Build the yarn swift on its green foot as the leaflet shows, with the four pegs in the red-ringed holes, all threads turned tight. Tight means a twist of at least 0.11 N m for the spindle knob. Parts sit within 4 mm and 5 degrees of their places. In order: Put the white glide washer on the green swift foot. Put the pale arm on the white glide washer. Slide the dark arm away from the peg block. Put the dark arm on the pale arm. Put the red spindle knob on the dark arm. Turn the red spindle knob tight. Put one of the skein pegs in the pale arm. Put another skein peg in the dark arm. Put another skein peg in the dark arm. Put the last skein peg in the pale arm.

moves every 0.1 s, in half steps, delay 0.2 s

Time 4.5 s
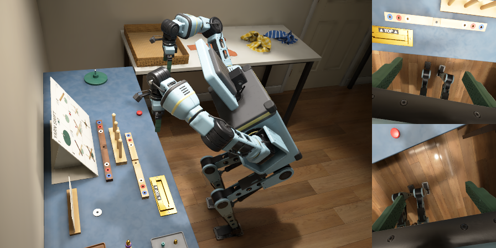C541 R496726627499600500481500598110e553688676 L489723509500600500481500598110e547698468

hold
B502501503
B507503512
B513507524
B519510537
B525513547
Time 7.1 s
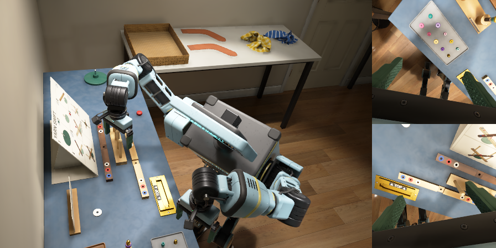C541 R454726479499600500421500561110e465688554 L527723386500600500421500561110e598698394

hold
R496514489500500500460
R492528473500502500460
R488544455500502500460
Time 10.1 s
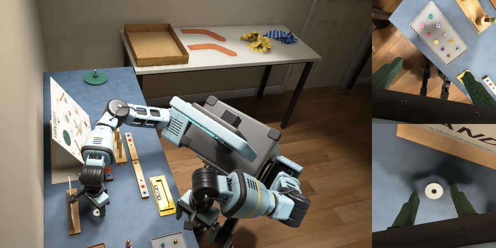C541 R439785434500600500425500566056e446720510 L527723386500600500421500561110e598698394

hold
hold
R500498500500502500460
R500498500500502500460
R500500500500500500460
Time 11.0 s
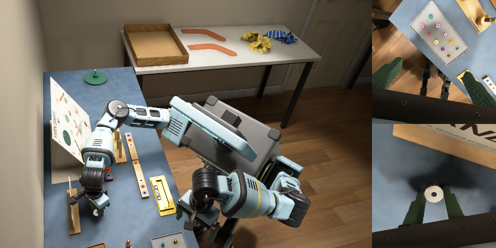C541 R439785434500600500426500567032e446720510 L527723386500600500421500561110e598698394

hold
R500480500
R501458502500498500500
R502438516500496500500
R502428535500494500500
R503432561500490500500
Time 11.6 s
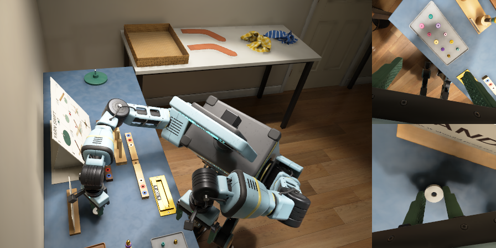C541 R439779435500600500425500566032e447716512 L527723386500600500421500561110e598698394

R506442581500488500500
R505448590500486500500
R503450590502484499500e493500586
R501452589502484499500
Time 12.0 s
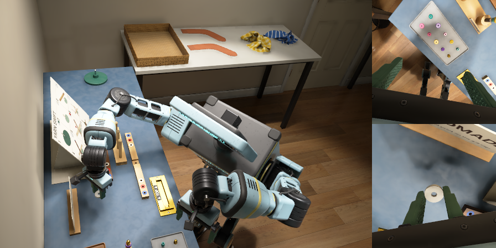C541 R440765449499600499420500560032e446711529 L527723386500600500421500561110e598698394

R495456591502484499500
R491458591502482499500
R487462586502482499500
R487470569502486499500
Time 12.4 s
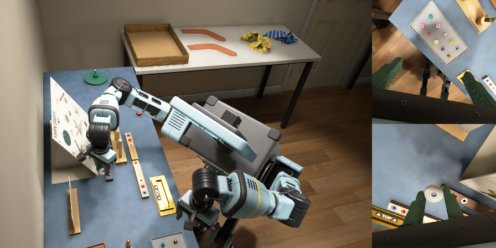C541 R440755469500600500413500550032e446713547 L527723386500600500421500561110e598698394

R491480550502490499500
R495490527500494500500
hold
hold
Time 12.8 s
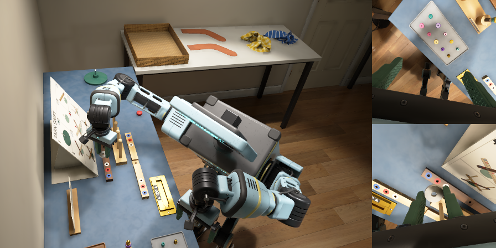C541 R438749482500600500409500541032e447716556 L527723386500600500421500561110e598698394

hold
B500498498
B499494492
B498488483
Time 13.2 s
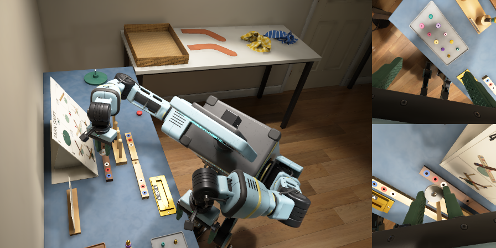C541 R438749483500600500409500541032e446716557 L527723386500600500421500561110e597698394

B496482474
B495476466
B495472460
B494469456
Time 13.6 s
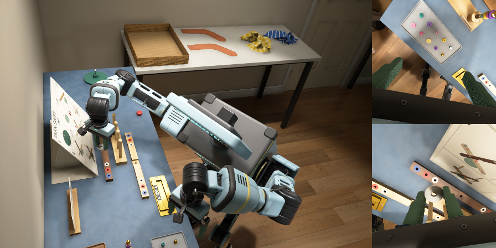C541 R432749496500600500411500546032e445716573 L515723394500600501425500566110e584698399

R498500501 B493467453
B493466451
B493466451
B494467453
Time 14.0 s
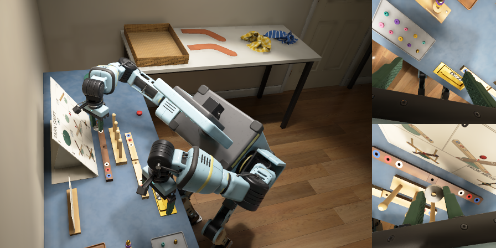C541 R421749529500600500418500558032e445716603 L490723416500600500434500575110e558698412

B494470457
R502500499502500499500 B495474463
B496479469
B497484477
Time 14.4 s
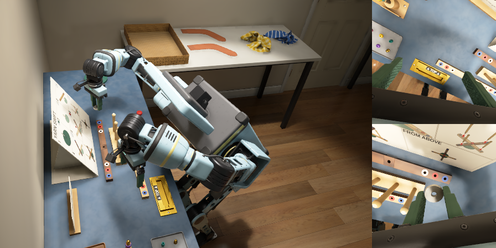C541 R416749562500600499427500568032e449716631 L468723442501600500445500584110e536698427

B498490485
hold
hold
hold
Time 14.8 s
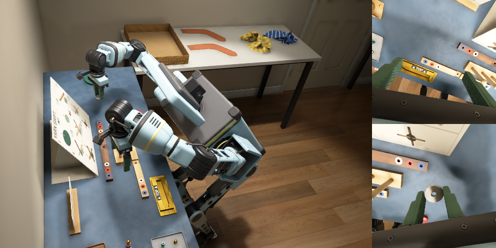C541 R415749578500600500432500573032e452716642 L460723454501600500451500587110e528698433

hold
hold
hold
hold
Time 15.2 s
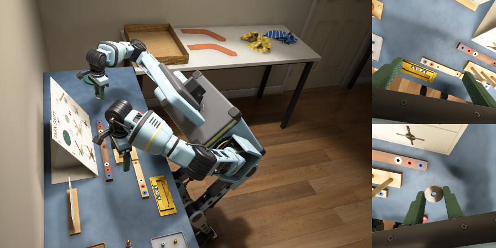C541 R415749577500600500431500573032e452716641 L460723453500600500451500587110e528698433

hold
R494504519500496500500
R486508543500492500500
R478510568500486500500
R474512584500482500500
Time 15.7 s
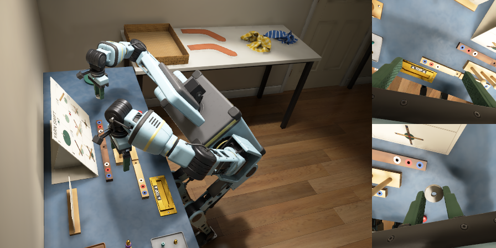C541 R414750580500600500430500571031e453718644 L460723453500600500451500587110e528698433

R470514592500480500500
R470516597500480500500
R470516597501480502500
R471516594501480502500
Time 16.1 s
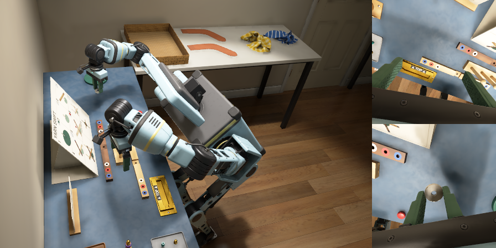C541 R408753598500600500421501561017e458727652 L460723453500600500451500587110e528698433

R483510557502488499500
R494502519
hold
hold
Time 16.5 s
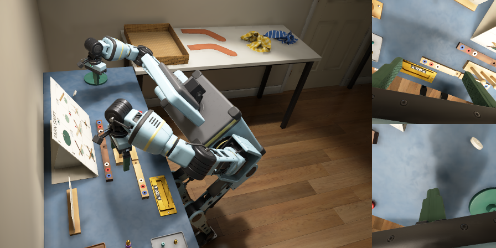C541 R404755614501600499415501552000e460732656 L460723454500600500451500587110e528698433

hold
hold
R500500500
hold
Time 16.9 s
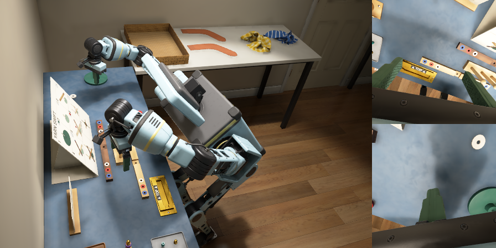C541 R404755614500600500415500552000e460732656 L460723453500600500451500587110e528698433

R496502501500500500540
R482506504500502500540
R464514507500506500540
R444520510500510500540
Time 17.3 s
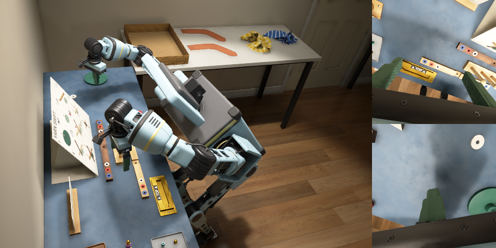C541 R403755614500600500415500552009e460731655 L460723453500600500451500587110e528698433

R430524513500510500500
R422528514501512502500
R418530515501514502500
R421528516501512502500
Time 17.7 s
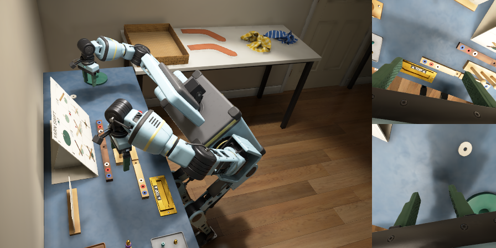C541 R390760617501600500419501558056e455727649 L460723453500600500451500587110e528698433

R430524513501510502500
R444520510499508503500
R462514506499506503500
R482506502
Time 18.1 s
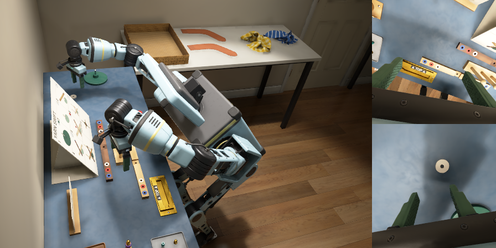C541 R374765620501600500424500565056e447724638 L460723453500600500451500587110e528698433

hold
hold
hold
R495522498
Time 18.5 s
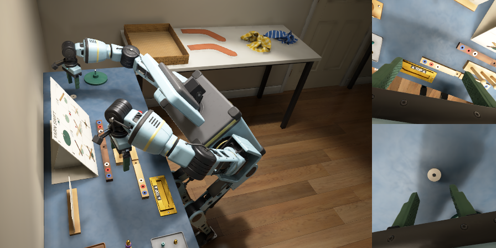C541 R371767620500600500425500566056e445724636 L460723453500600500451500587110e528698433

R490544495
R489564493
R491572493
R496564495
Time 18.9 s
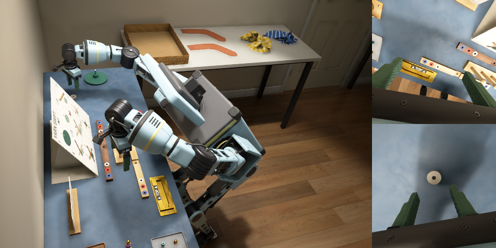C541 R369773620500600500425500566056e444726636 L460723453500600500451500587110e528698433

R499546498
R500524500
hold
hold
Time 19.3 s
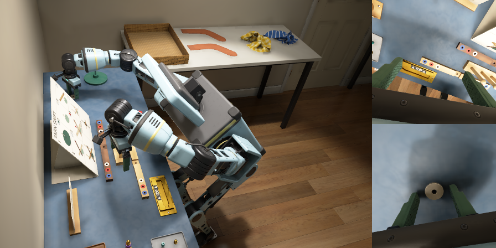C541 R368785619500600500425500566056e444730636 L460723453500600500451500587110e528698433

hold
R500498500500500500460
R500500500500500500460
R500500500500500500460
R500500500500500500462
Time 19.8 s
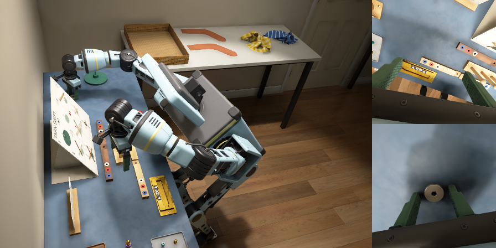C541 R368785619500600500425500566038e444730636 L460723453500600500451500587110e528698433

hold
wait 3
R500478500
R501456504
R511440524500492500500
